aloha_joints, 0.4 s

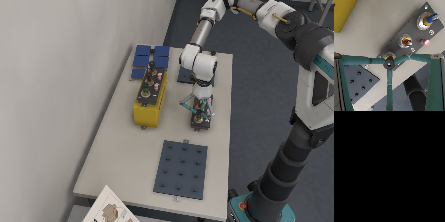R joints 43 84 -69 128 -110 72 64, 282 -320 55, 0 0 -100, -95 30 0, 23, tips 0 -18 166, 15 10 167, -15 10 167. Torso joints 479. Base. Camera 743 461 1063, -25 -63 -74, -94 35 2
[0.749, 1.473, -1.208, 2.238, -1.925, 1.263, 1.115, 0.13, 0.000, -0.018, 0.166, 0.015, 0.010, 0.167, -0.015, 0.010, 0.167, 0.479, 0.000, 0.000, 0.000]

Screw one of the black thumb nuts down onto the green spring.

[0.833, 1.474, -1.290, 2.238, -1.922, 1.262, 2.192, 0.05, 0.000, -0.009, 0.162, 0.005, 0.002, 0.161, -0.005, 0.002, 0.160, 0.478, 0.000, 0.000, 0.000]
